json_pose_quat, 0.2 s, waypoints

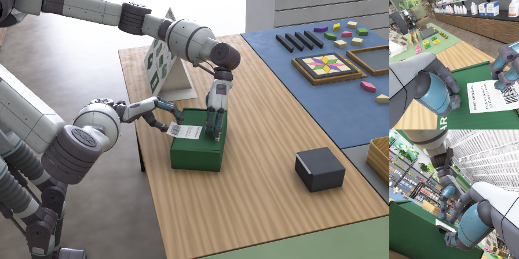R 620 -59 107, 79 -17 -60, 58 -12 80, 40, tips 22 28 153, 29 88 155, 6 88 154. L 744 -88 103, -22 -9 -97, -6 100 -8, 7, tips 22 -47 150, 30 -71 152, 6 -78 152. Base. Camera 714 -1280 941, -1 82 -58, 100 -1 -4
{"right": {"position": [0.620, -0.059, 0.107], "rotation": [0.350, 0.693, 0.563, 0.283], "gripper": 0.040, "thumb": [0.022, 0.028, 0.153], "index": [0.029, 0.088, 0.155], "middle": [0.006, 0.088, 0.154]}, "left": {"position": [0.744, -0.088, 0.103], "rotation": [0.110, 0.024, -0.993, 0.042], "gripper": 0.007, "thumb": [0.022, -0.047, 0.150], "index": [0.030, -0.071, 0.152], "middle": [0.006, -0.078, 0.152]}, "base": [0.000, 0.000, 0.000]}

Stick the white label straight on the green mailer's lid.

{"right": {"position": [0.620, -0.058, 0.104], "rotation": [0.350, 0.693, 0.563, 0.282], "gripper": 0.039}, "left": {"position": [0.743, -0.085, 0.096], "rotation": [0.114, 0.025, -0.992, 0.038], "gripper": 0.026, "thumb": [0.022, -0.035, 0.153], "index": [0.030, -0.081, 0.155], "middle": [0.006, -0.082, 0.155]}}
